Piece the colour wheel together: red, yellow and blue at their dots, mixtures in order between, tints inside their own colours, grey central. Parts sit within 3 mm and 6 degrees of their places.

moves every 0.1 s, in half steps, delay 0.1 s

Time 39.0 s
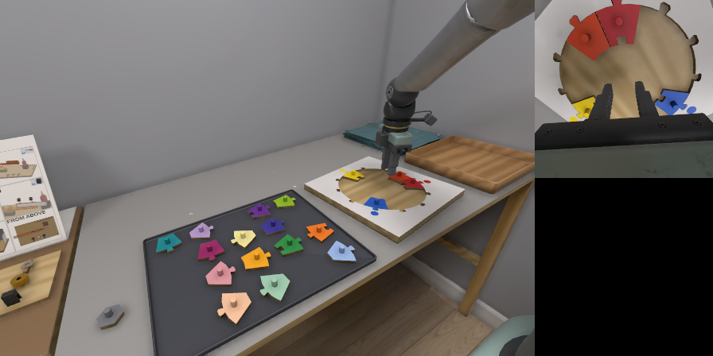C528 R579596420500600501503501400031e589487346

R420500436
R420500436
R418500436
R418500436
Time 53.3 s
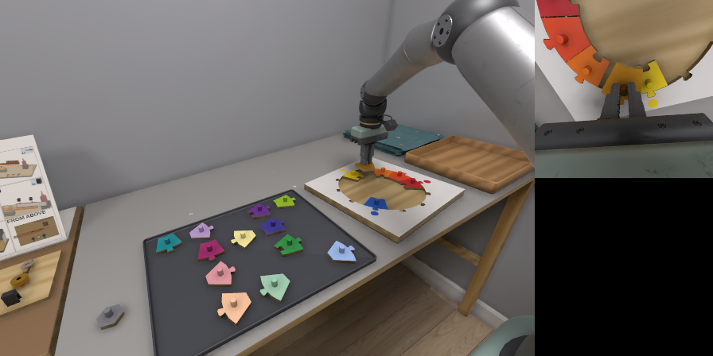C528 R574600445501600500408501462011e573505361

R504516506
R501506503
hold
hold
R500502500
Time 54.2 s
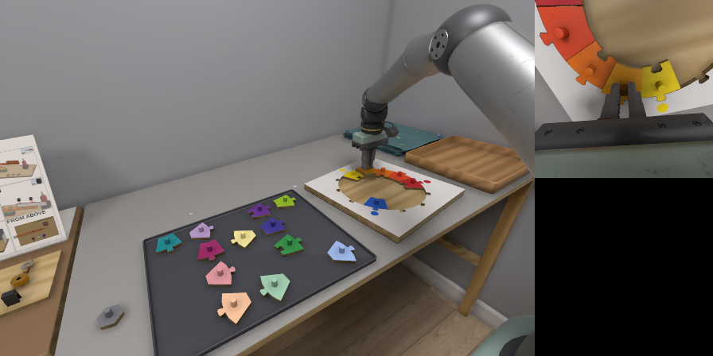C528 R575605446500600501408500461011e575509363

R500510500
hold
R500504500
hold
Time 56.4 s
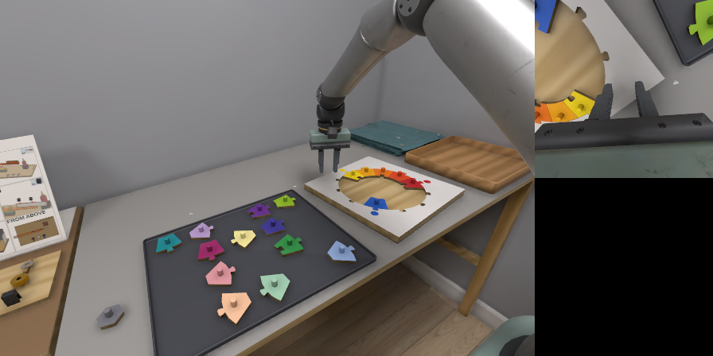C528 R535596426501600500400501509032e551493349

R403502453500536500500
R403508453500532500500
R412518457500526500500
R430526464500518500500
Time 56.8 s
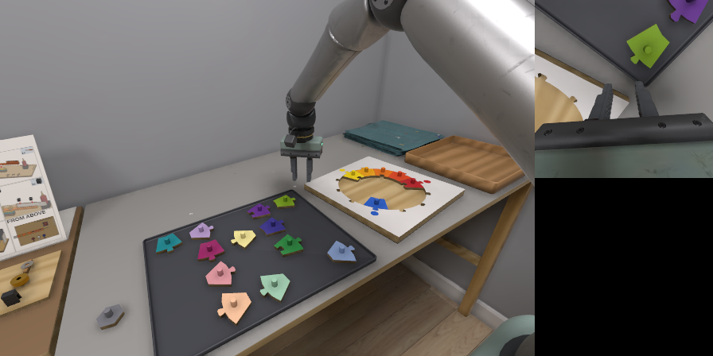C528 R513597416500600500407500536032e539491343

R455532477499510502500
R480530490
R494518498
R496506498500500500500
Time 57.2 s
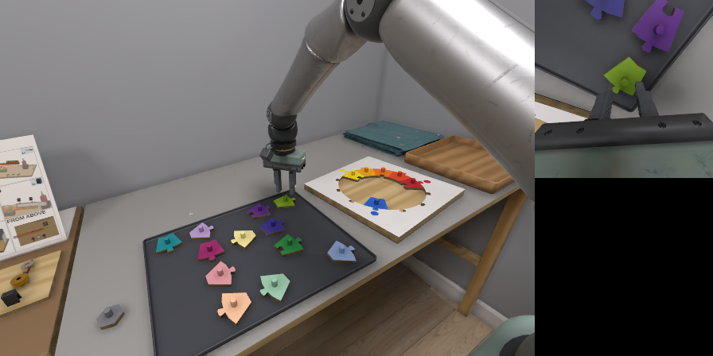C528 R503603411500600500411500545032e533494342

hold
hold
R502514501
R502528501500500500492
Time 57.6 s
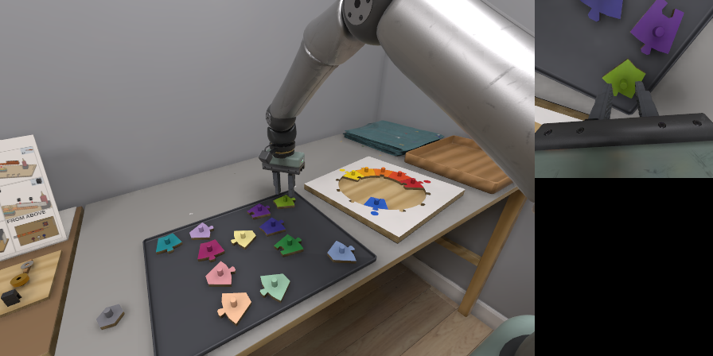C528 R502604411500600500411500545032e533495342

R500528500
R500516500
R500508500
hold
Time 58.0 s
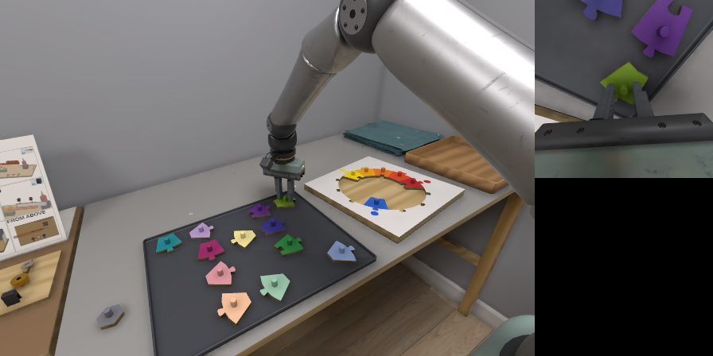C528 R502609411500600500411500545024e532497343

hold
R500500500500500500476
hold
hold
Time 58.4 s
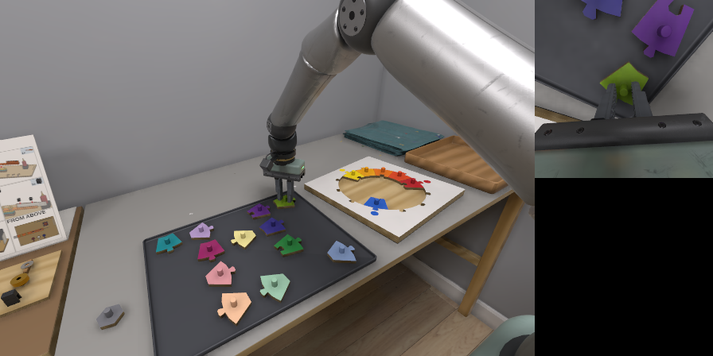C528 R502609411500600500411500545011e532497344

hold
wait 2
R502482501500498500500
R509464504500494500500
R528450512500476500500
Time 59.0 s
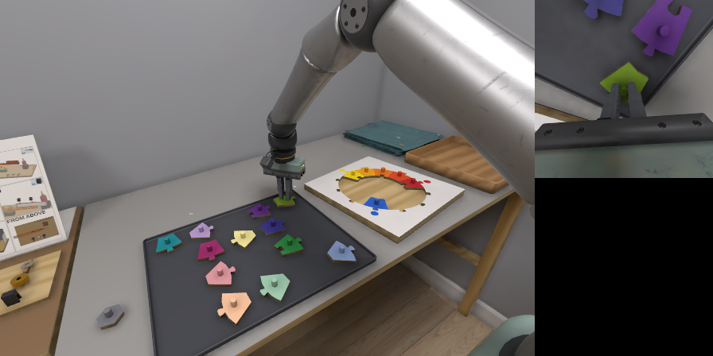C528 R503606411500600500410500544011e532496343

R546446519500456500500
R557458524500442500500
R555476523500432500500
R552490522498428499500
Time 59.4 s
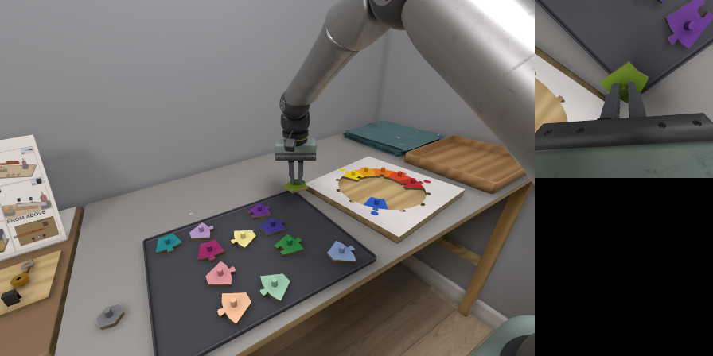C528 R513597415500600500400500509011e540491343

R550496521500430500500
R546500519500430500500
R544500518500430500500
R542500518500430500500
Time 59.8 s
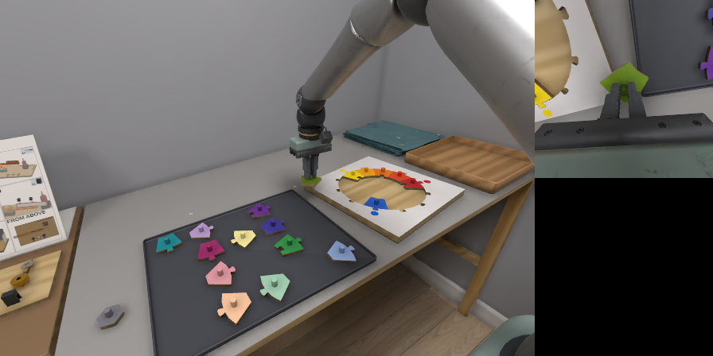C528 R523596419500600500410500456011e550490347

R544500518500428500500
R544500518500428500500
R544500518500430500500
R544500518500430500500
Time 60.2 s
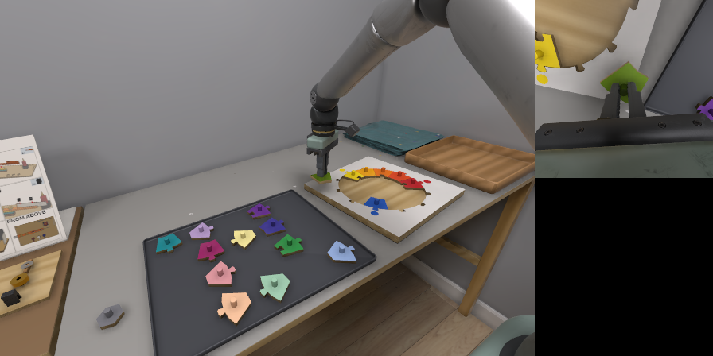C528 R533596423500600500446500416011e560491350

R546502519500430500500
R550504521502430501500
R554508522502430501500
R555516523500436500500
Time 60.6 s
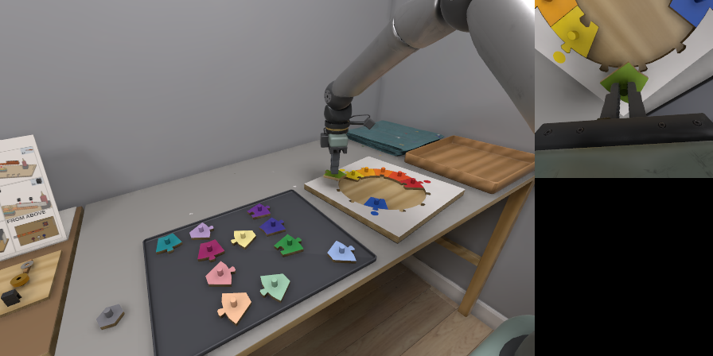C528 R544597428500600500496500400011e569493353

R552526522500448500500
R535530515500466500500
R518526508501484498500
R506516502
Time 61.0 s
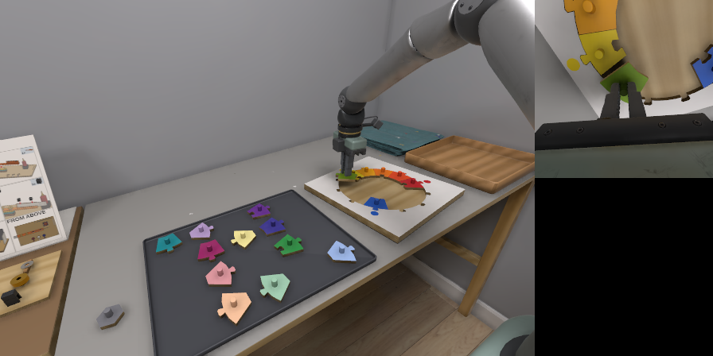C528 R553602431500600500530500404011e577498357

hold
R500500500500500500500
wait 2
R500504500
R500508500
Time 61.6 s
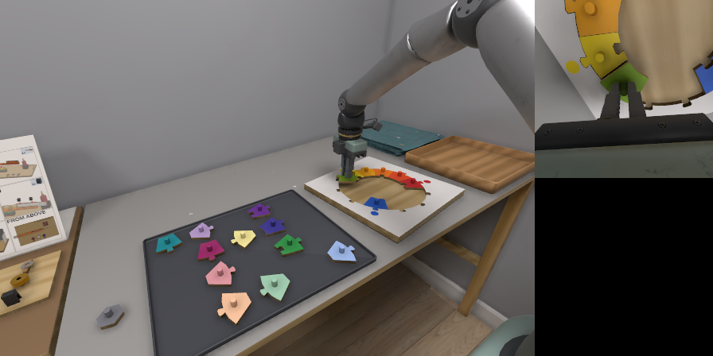C528 R554603432501600500531500405011e577499357

R500512500
R500512500
R499512502
R499510502
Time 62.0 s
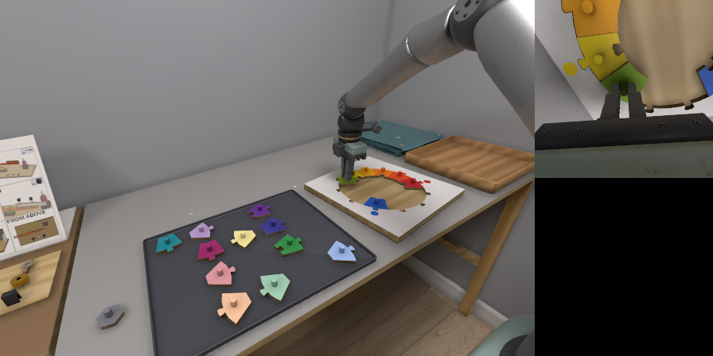C528 R554606432500600500530500405011e577500358

R500506500
R500502500
hold
hold
R500500500500498500521
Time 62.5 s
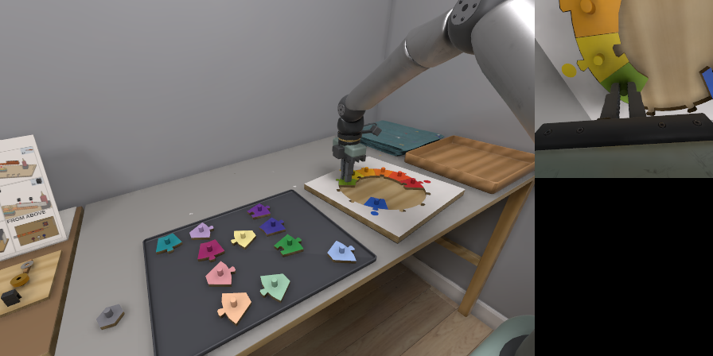C528 R553607432500600500530500405011e577501359

hold
hold
hold
R500498500
R497482497500502500500
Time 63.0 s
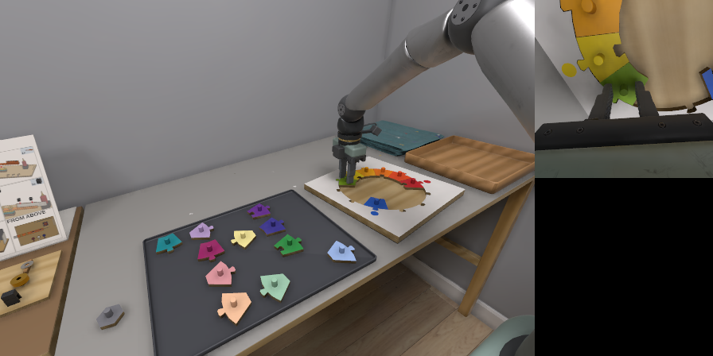C528 R554607432500600500531500405032e577501359

R491466490500508500500
R474454468500524500500
R460454446500542500500
R450466432500558500500
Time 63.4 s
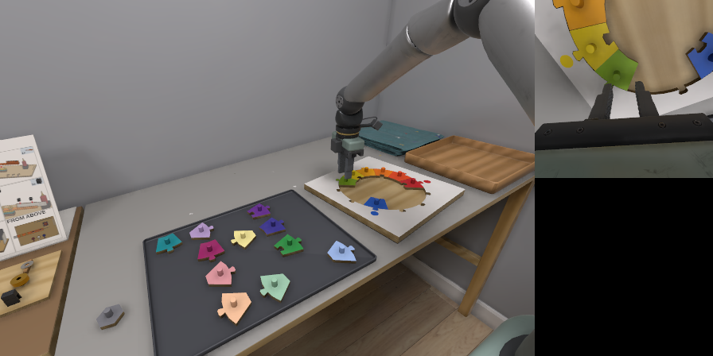C528 R549599427500600500519500402032e576496355

R449484431500568500500
R451494436500572500500
R454498440499572502500
R459500442499572502500
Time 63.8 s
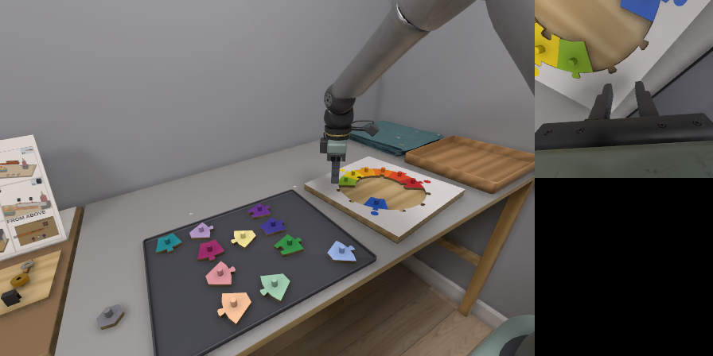C528 R539596412500600501468501405032e567485345

R460500446498572499500
R460500446498574499500
R460500446500574500500
R461498447500572500500
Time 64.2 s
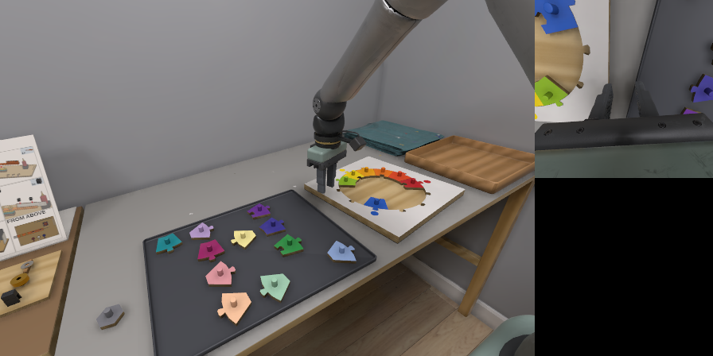C528 R530596400500600500422500437032e558479338

R461500449500572500500
R459500448500572500500
R458500446500572500500
R458500444500572500500
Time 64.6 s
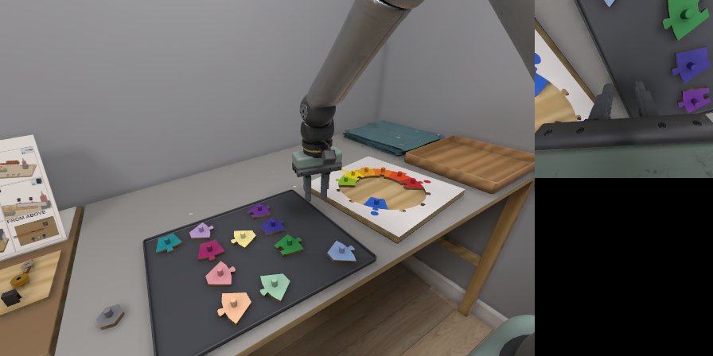C528 R521596389500600500401500487032e549476330

R457500441500572500500
R453502437499572502500
R448508433499572502500
R450518434500562500500
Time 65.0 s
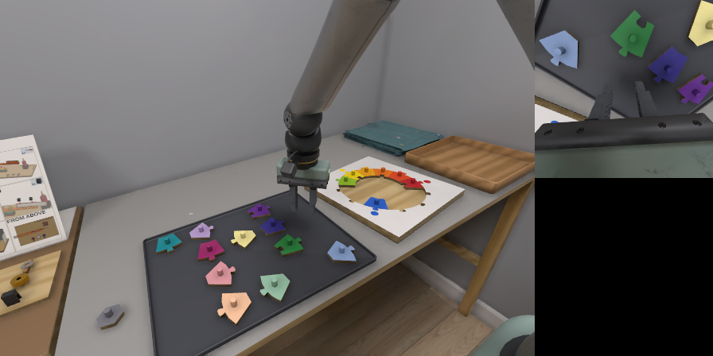C528 R511596375500600500409500541032e541473321

R456528440498548499500
R472532462500528500500
R488530482500512500500
R496518494
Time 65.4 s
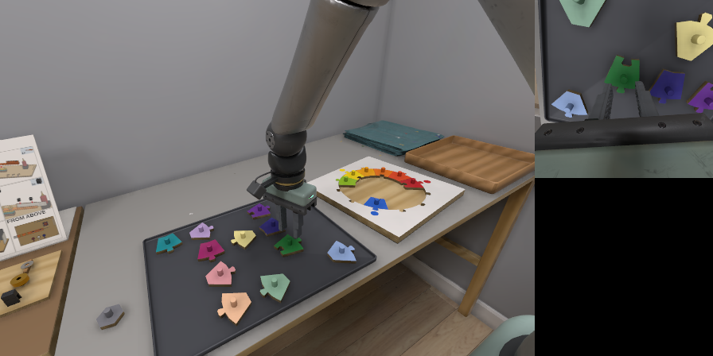C528 R502602365500600500425500567032e533474315

hold
R500500500500500500500
hold
R499502502
R499514502
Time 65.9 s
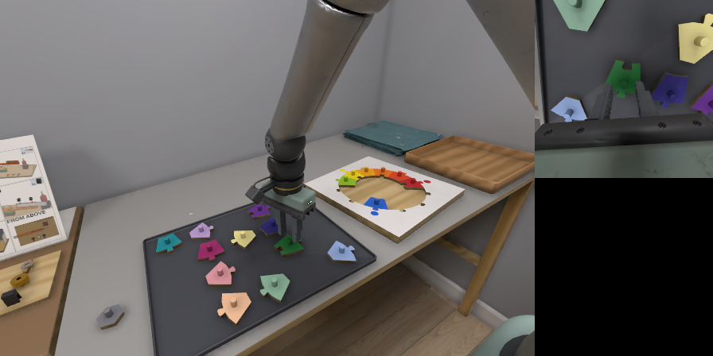C528 R502604364500600500426500568032e532475315

R499526502500500500492
R500526500
R500518500
hold
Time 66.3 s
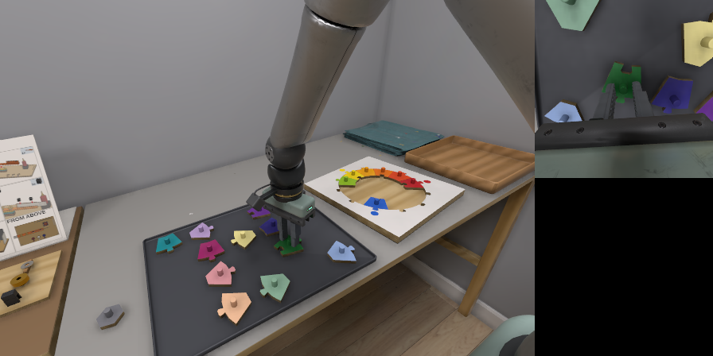C528 R502608365500600500426500567024e530477318

R500502500
R500500500500500500476
hold
R500500500
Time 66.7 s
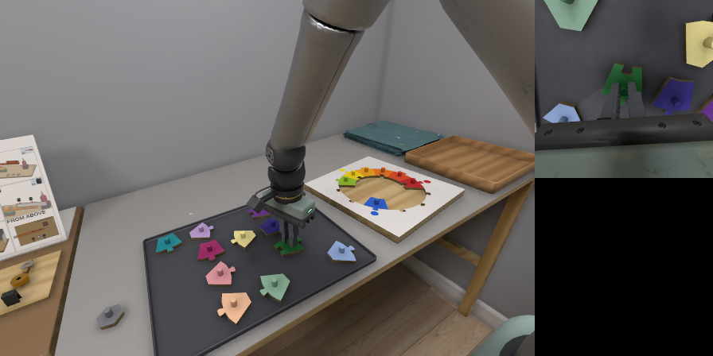C528 R502609365500600500426500567011e530478318

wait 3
R502482501500498500500
R506462507500494500500
R522448524500478500500
R540444545500458500500
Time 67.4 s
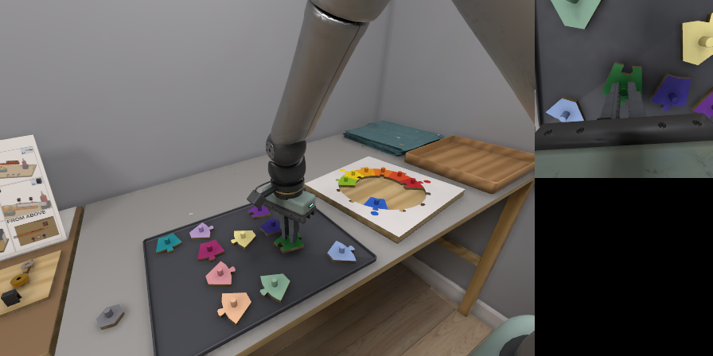C528 R503605365500600500425500566010e532476317

R549458555500442500500
R549478555500432500500
R546492552500428500500
R545498549500428500500
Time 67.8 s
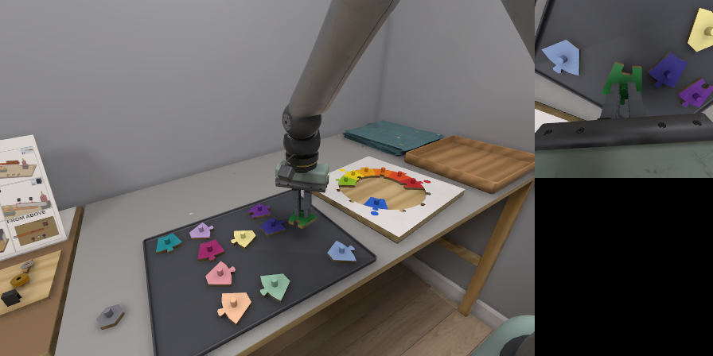C528 R512596376500600500405500530010e542472320

R540500545500428500500
R538500544501428498500
R539500542501428498500
R537500541500428500500
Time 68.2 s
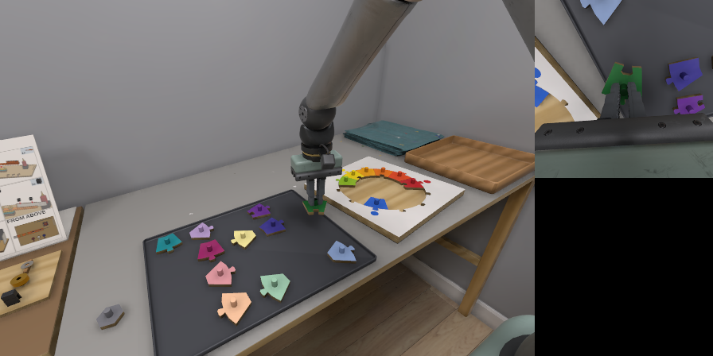C528 R521596386500600500403500476010e550474327

R537500541500426500500
R537500541500426500500
R539500542500428500500
R538500544500428500500
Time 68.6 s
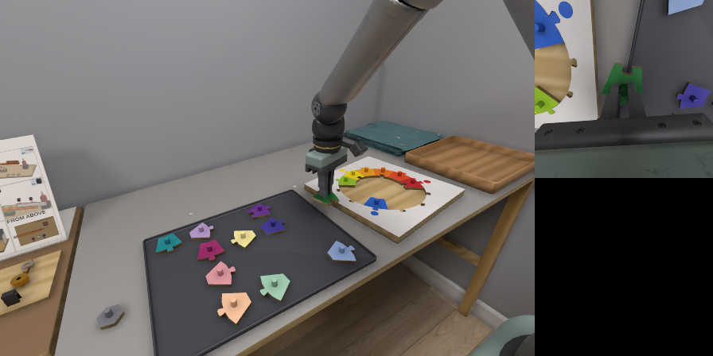C528 R530596395500600500431500428010e558476334

R540500545500428500500
R541502547500428500500e550520530
R545504549502428501500
R548506552502430501500
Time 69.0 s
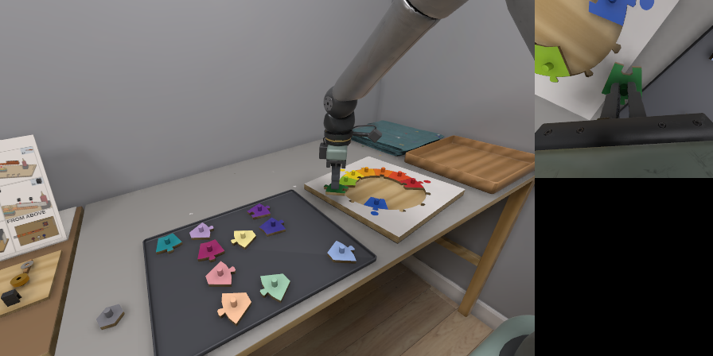C528 R539596405500600500479500402010e567480341

R548516552500436500500
R544526551500448500500
R531530535500468500500
R515528517502484501500
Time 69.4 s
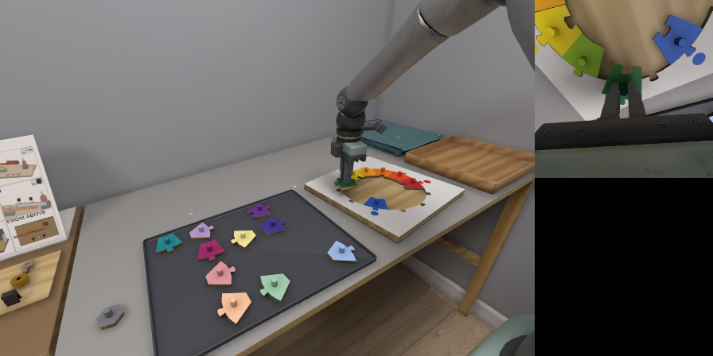C528 R549599417500600500526500404010e577488348

R504518506
hold
hold
hold
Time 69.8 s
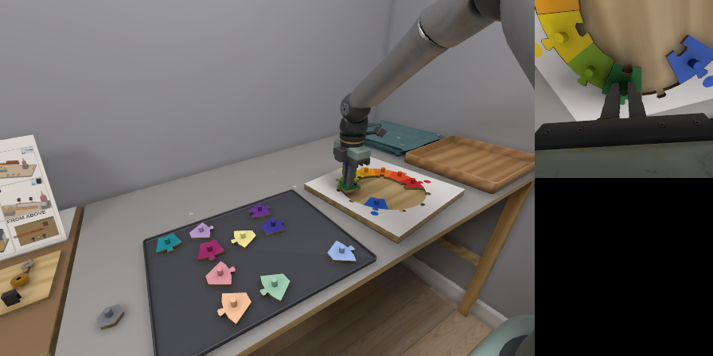C528 R551603419499600501533501406010e579491351

R498504499498500499500
R500508500
R500510500
R500512500
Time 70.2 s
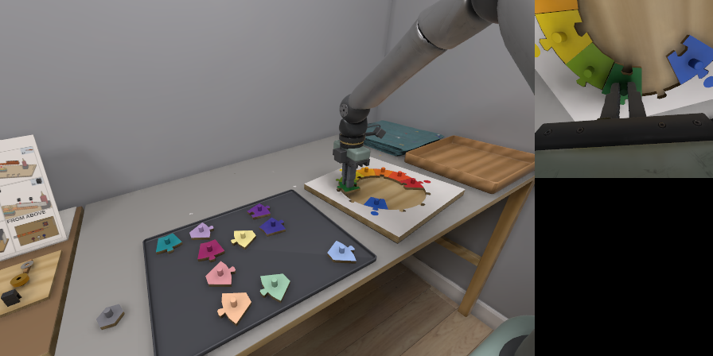C528 R551604419500600500533500406010e578491351

R498514499
R500512500500502500500
R500506500
hold
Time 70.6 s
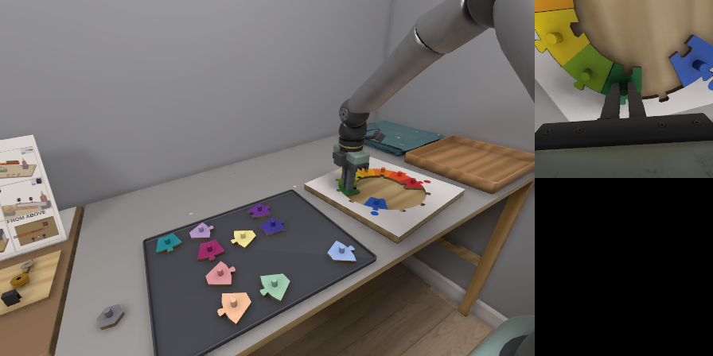C528 R551607419500600500532500405010e578493352

hold
R500500500500500500521
hold
hold
hold
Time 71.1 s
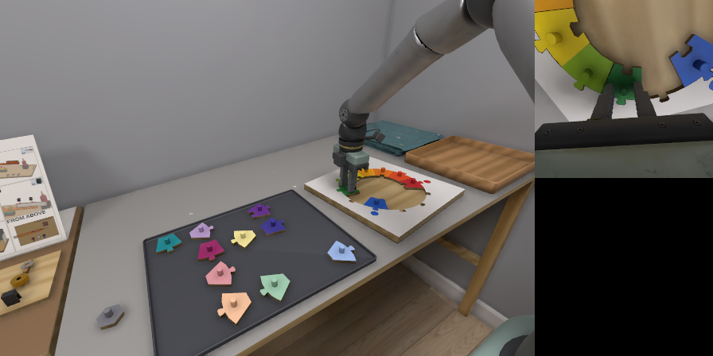C528 R551607419500600500532500405032e578493353

R500496500
R498482499
R489468495
R464456487
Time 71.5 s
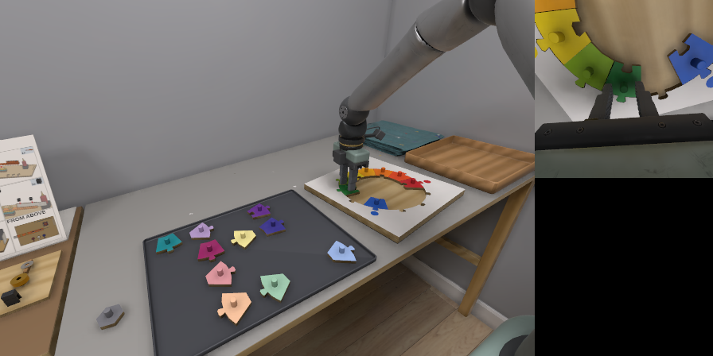C528 R550604419500600500532500405031e578492352

R438454476
R418466468
R407482463
R403496462
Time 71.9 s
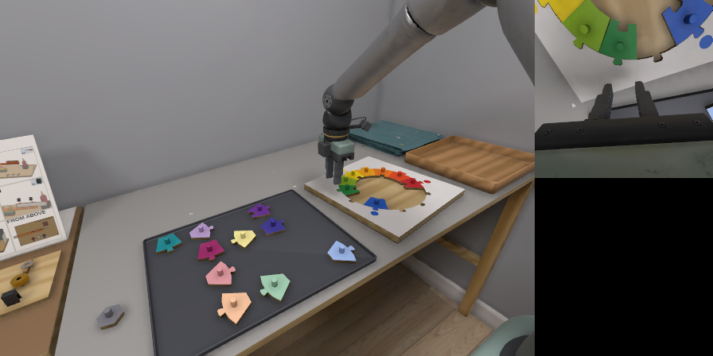C528 R536596413500600500532500405031e572487347

R403498462
R402500464
R401500463
R403500462
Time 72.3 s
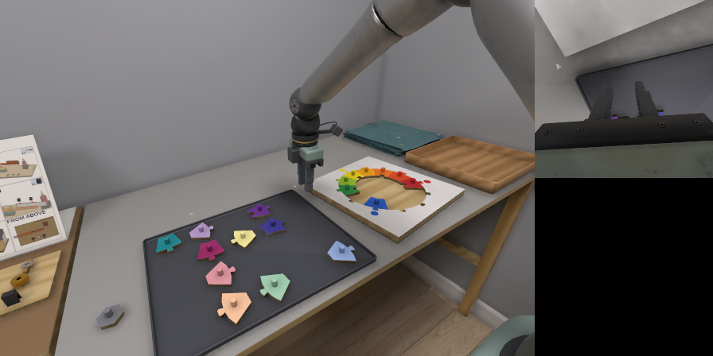C528 R514596405500600500532500405031e561486346

R403500462
R403500462
R401502463
R403502462
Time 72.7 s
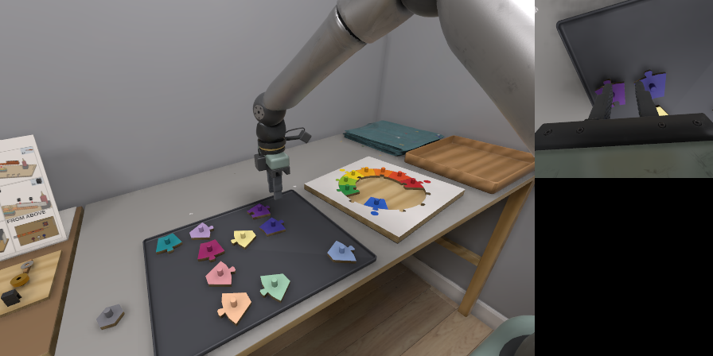C528 R493596397500600500532500405031e549488344

R403500462
R402500464
R402500464
R403500462
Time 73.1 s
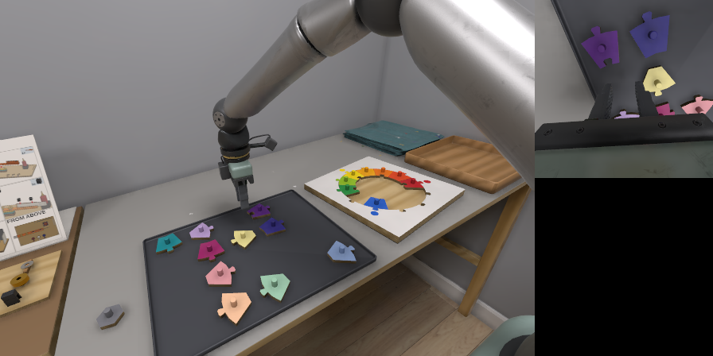C528 R471596388500600500532500405031e537492342

R403500462
R402500464
R403502462
R401504461
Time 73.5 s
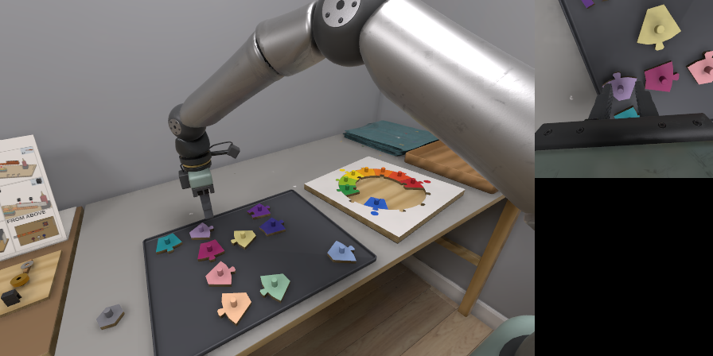C528 R450596380500600500532500405031e523500339

R405508463
R416520467
R433528474
R459532485
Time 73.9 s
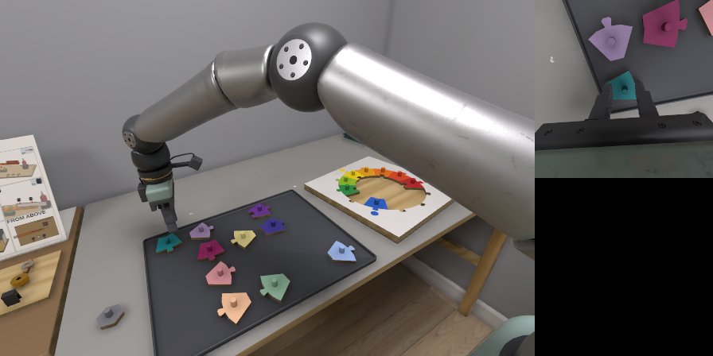C528 R430599373500600500532500405031e509512335

R481528494
R494516500
hold
hold
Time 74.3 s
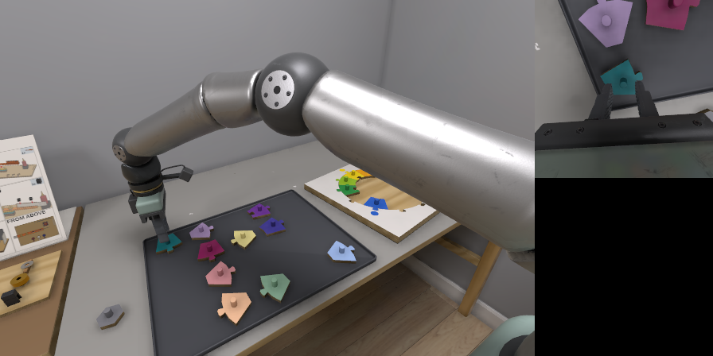C528 R426604371500600500532500405031e504519334

hold
R501514503
R501526503500500500492
R501528503
R500518500
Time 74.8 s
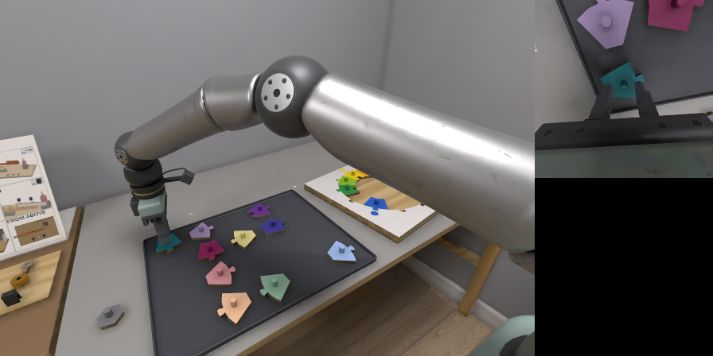C528 R426607371500600500532500405031e504520334

R501510498
hold
hold
R499498502500500500476
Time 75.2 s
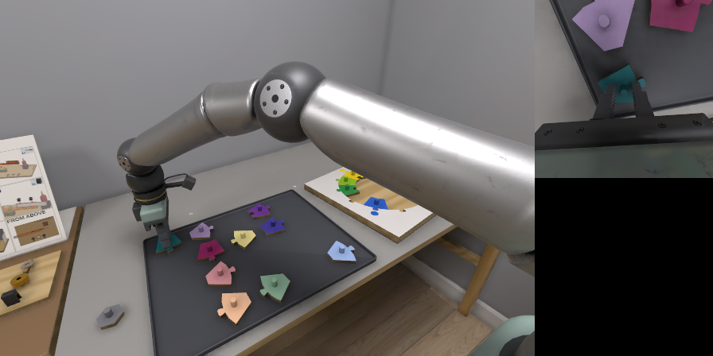C528 R426609371500600500532500405023e504522334

hold
R500500500
hold
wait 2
R502482501
